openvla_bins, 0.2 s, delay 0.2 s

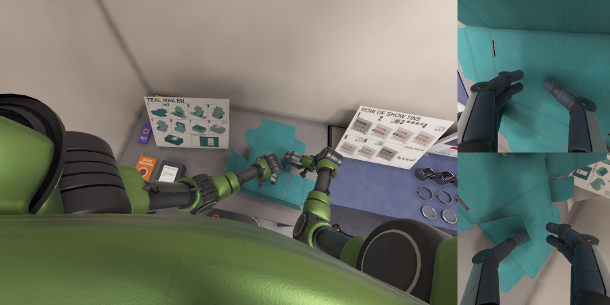R 315 38 982, -64 -13 76, -54 -62 -56, 33, tips 0 -23 145, 12 28 147, -12 28 147. L 210 147 995, 41 46 79, -86 -8 50, 31, tips 0 23 144, 12 -25 147, -12 -25 147. Base. Camera 1002, 0 -39 -92

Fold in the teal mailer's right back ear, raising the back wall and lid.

128 128 128 128 128 128 88 128 128 128 128 128 128 128 128 128 128 128 128 128 128 128 122 128 128 128 128 128 128 128 128 128 128 128 128
